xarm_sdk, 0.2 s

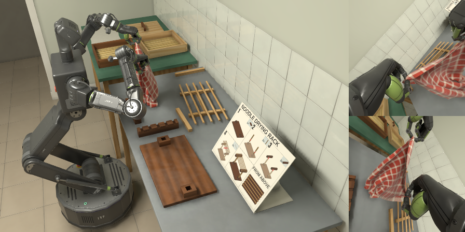R 405 -120 277, 35 -5 -94, 54 82 16, 0, tips 18 35 106, 20 49 107, 7 45 63, -10 43 56, -22 42 51. L 428 117 338, 33 -5 -94, -87 36 -33, 0, tips 18 -37 106, 19 -51 108, 6 -45 63, -10 -43 56, -22 -42 51. Base. Camera 61 -1750 1166, 24 77 -59, 95 -32 -3
right.set_servo_cartesian([404.6, -119.6, 277.1, 170.4, 18.5, 143.5])
right.set_gripper_position(0)
right.move_thumb(17.5, 34.9, 106.2)
right.move_index(19.6, 48.9, 106.7)
right.move_middle(6.6, 45.1, 63.0)
right.move_ring(-10.1, 42.6, 55.7)
right.move_little(-22.0, 41.9, 50.7)
left.set_servo_cartesian([427.6, 117.2, 337.6, -161.0, 4.6, -110.8])
left.set_gripper_position(0)
left.move_thumb(17.7, -36.9, 106.4)
left.move_index(19.2, -51.2, 108.1)
left.move_middle(6.4, -44.8, 62.6)
left.move_ring(-10.0, -42.6, 55.9)
left.move_little(-21.8, -41.6, 51.0)
base.move(0.0, 0.0, 0.0)

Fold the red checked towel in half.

right.set_servo_cartesian([391.7, -103.2, 323.6, 170.1, 22.4, 148.4])
right.move_thumb(18.8, 42.9, 102.2)
right.move_index(21.5, 41.3, 102.0)
right.move_middle(6.5, 45.2, 63.0)
right.move_ring(-10.3, 42.8, 55.5)
right.move_little(-21.6, 41.9, 50.6)
left.set_servo_cartesian([407.6, 144.3, 371.0, -157.6, 5.3, -111.5])
left.move_thumb(18.4, -45.5, 102.3)
left.move_index(21.2, -42.6, 102.8)
left.move_middle(6.4, -44.5, 63.2)
left.move_ring(-10.1, -42.8, 55.5)
left.move_little(-21.2, -40.9, 51.2)
